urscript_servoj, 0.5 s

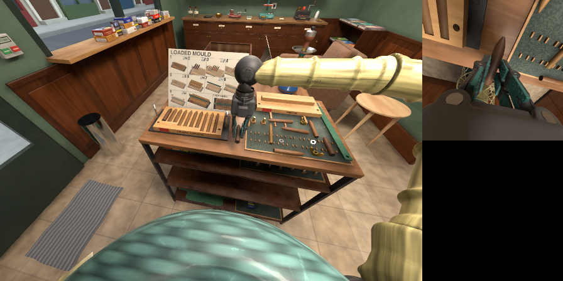R joints 111 38 80 120 114 87 -97, 562 -48 82, -14 -1 -99, -5 -100 2, 20. Torso joints 505. Camera 128 10 492, 66 9 -74, 13 -99 0
servoj([1.9376, 0.6600, 1.4040, 2.0938, 1.9868, 1.5163, -1.6986])
rq_move(210)
set_torso([0.505])

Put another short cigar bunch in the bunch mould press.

servoj([1.9151, 0.3511, 1.4186, 1.8675, 2.0044, 1.4646, -1.6361])
rq_move(216)
